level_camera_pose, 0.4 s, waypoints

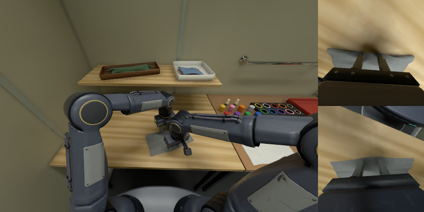R 79 536 274, -3 100 7, -92 0 -38, 40. L 37 536 376, 3 100 -8, 92 0 38, 40. Base. Head 0 42. Camera 550, 0 67 74, 100 0 0
R520634318497600507408500462040 L509634344503600492592500538040 B500500500 E500500

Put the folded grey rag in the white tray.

R520635318497600507408500462038 L509635344503600492592500538037
